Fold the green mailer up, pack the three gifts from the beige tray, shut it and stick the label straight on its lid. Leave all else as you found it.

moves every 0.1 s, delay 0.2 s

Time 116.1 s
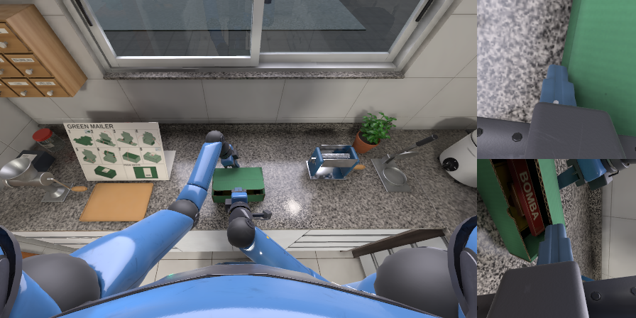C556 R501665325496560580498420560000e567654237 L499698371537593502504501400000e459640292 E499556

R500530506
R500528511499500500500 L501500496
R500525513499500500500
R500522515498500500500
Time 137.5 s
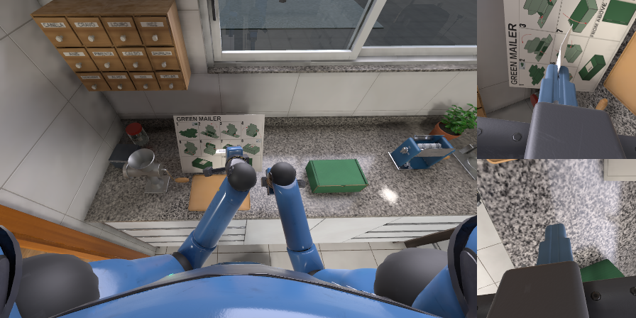C556 R533678336499595531496469595000e555655248 L493642354482559579502580440000e461653258 E499556

B500442499
B500441500
B500441499
B500440499
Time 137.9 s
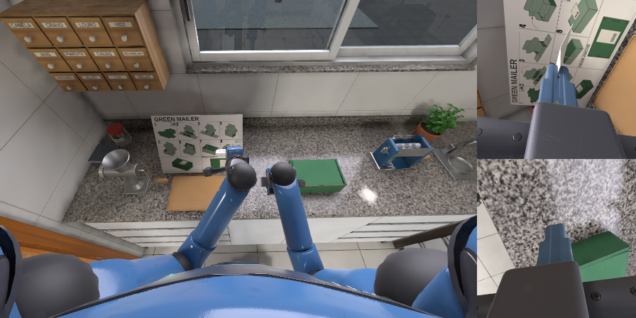C556 R533678336499595531496469595000e554655248 L493642354482559579502580440000e461653258 E499556

B500441500
B500441500
B500441499
B500442499
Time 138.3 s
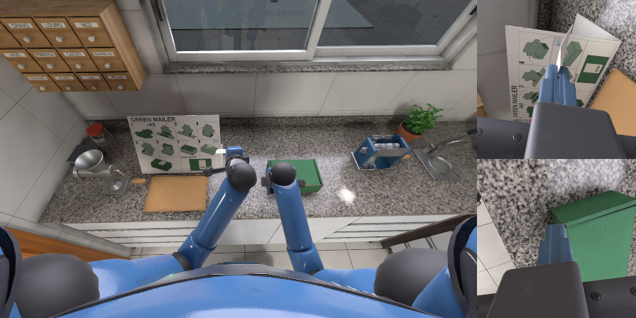C556 R533678336499595531496469595000e554655248 L493642354481559579502580440000e461653258 E499556

B500443499
B500445499
B500447500
B500450500
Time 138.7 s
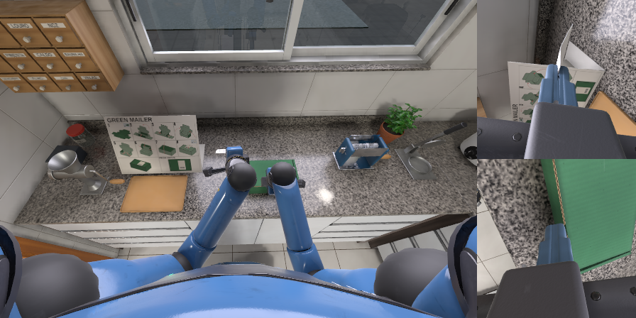C556 R533678336499595531496469595000e557655248 L493642354481559579502580440000e464653258 E499556

B500452499
B500454499
B500457500
B500461500
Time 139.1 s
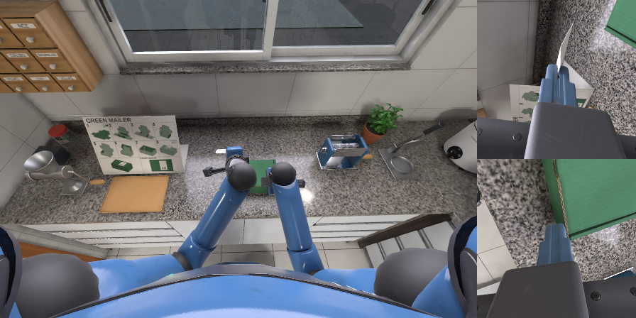C556 R533678336499595531497469595000e554655248 L493642354481559579502580440000e460653258 E499556

B500464500
B500467500
B500471499
B500475499
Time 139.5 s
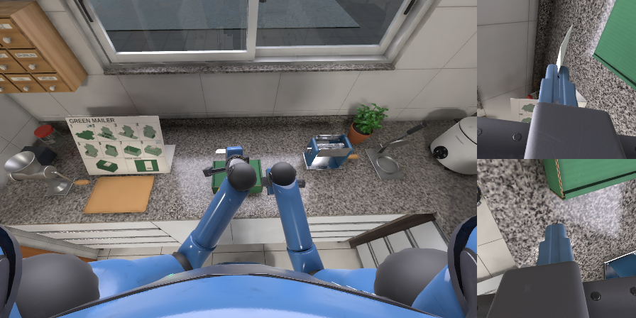C556 R533678336499595531497469595000e554655248 L492642354481559579502580440000e460653258 E499556

B500479500
B500483500
B500488500
B500492500
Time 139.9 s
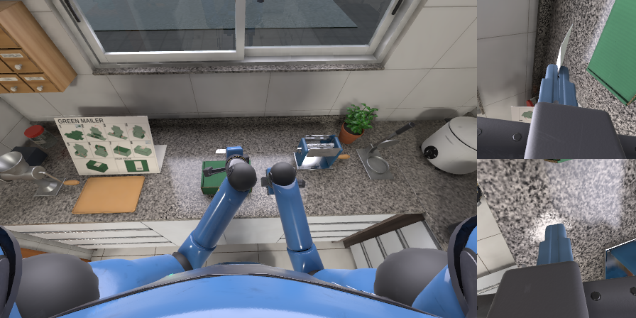C556 R533678336499595531497469595000e554655248 L492642354481559579502580440000e460653258 E499556

hold
hold
R487501514496499503500 L498510502
R477503528493499506500 L497520504500499500500
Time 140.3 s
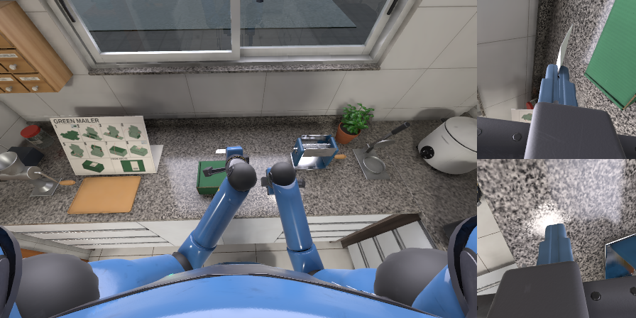C556 R533678336499595531497469595000e554655248 L492642354481559579502580440000e460653258 E499556

R474504534492499508500 L498525506
R475504534492498508500 L499524506
R475503533492498508500 L499524505
R474502532492499508500 L499523504500499501500
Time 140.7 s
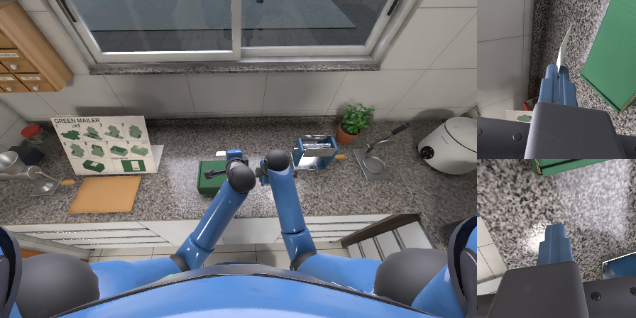C556 R526680346491597522497478597000e551654262 L492649356481559578503580440000e459654256 E499555

R474502532492499508500 L498523503
R474502532492499508500 L498523503
R475502532492499508500 L498523504499499500500
R477502530493498507500 L499521505
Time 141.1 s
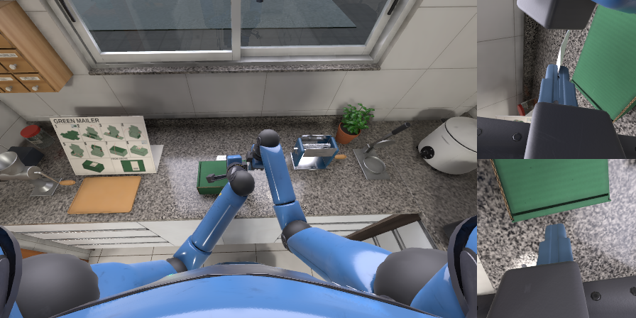C556 R514681361479597509497490599000e545647282 L491660358479559578502580440000e457654254 E499556

R486501519496499504500 L500513503
hold
R500499499501500501500
hold
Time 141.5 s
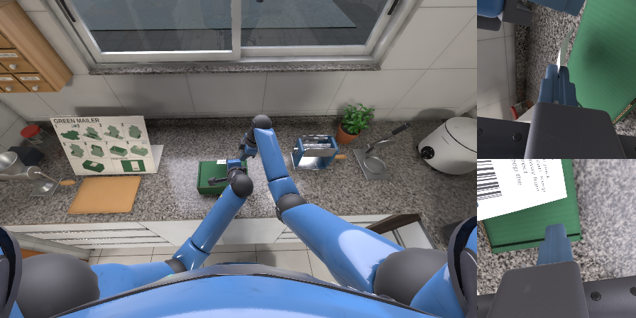C556 R505682372470595498495501600000e542638296 L491669359478560577503580439000e456655252 E499556

L500499499
hold
R500501501
R500501501 L500500502
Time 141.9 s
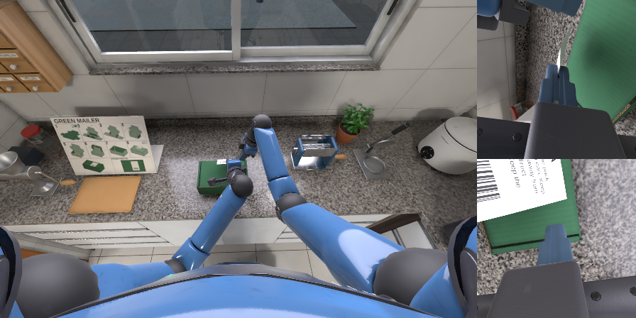C556 R504682373469595499495500600000e542638297 L491669359478559577503580440000e456655253 E499556

hold
hold
hold
R492501499 L500516496501501499500
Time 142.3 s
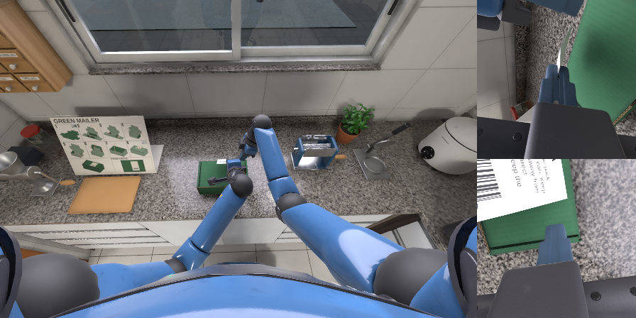C556 R505682372469595498495500600000e542638296 L491669359478560577503580439000e456655253 E499556

R484503499 L500531493501502499500
R481503498 L500528490501502499500
R481502498 L500519489
R482502498 L500516490
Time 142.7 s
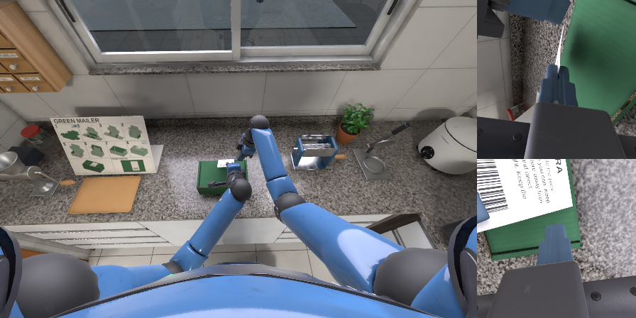C556 R501683372469595498495500600000e540638297 L491676358480559578503580440000e453655250 E499556

R482502498 L501514492
R483503498 L501514494
R482503498 L500513496
R482504498 L500511497
